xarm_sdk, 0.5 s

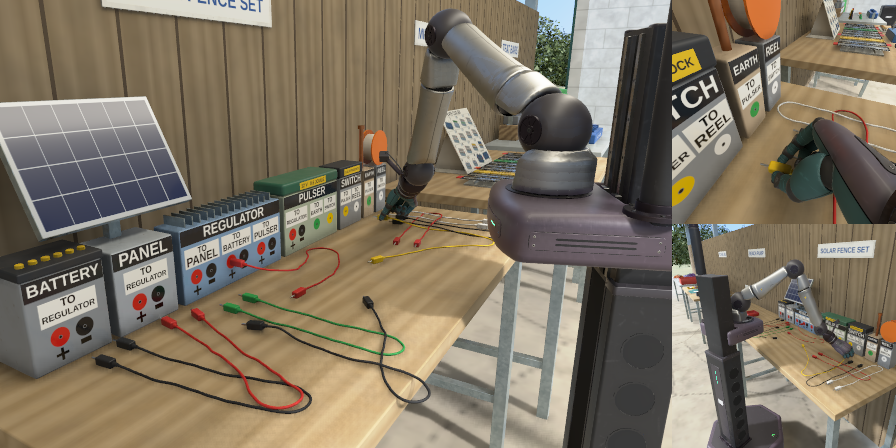R 395 -531 32, 56 -14 -82, -24 -97 0, 1, tips 15 36 124, 16 60 125, 6 44 72, -10 40 63, -21 39 57. Base. Camera 254 940 425, 18 -94 -27, -98 -19 0
arm.set_servo_cartesian([395.0, -531.2, 31.8, 179.7, -35.2, -14.0])
arm.set_gripper_position(8)
arm.move_thumb(15.1, 35.8, 124.3)
arm.move_index(15.8, 60.0, 125.2)
arm.move_middle(6.0, 43.5, 71.6)
arm.move_ring(-9.7, 39.9, 63.1)
arm.move_little(-21.2, 39.3, 56.7)
base.move(0.0, 0.0, 0.0)

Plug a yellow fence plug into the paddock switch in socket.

arm.set_servo_cartesian([449.4, -475.1, 57.3, 179.7, -35.1, -20.5])
arm.set_gripper_position(0)
arm.move_thumb(17.0, 48.6, 119.9)
arm.move_index(17.6, 48.0, 120.8)
arm.move_middle(6.1, 43.8, 65.8)
arm.move_ring(-9.6, 39.8, 58.2)
arm.move_little(-20.7, 39.8, 52.6)
base.move(0.2, 0.2, 0.0)
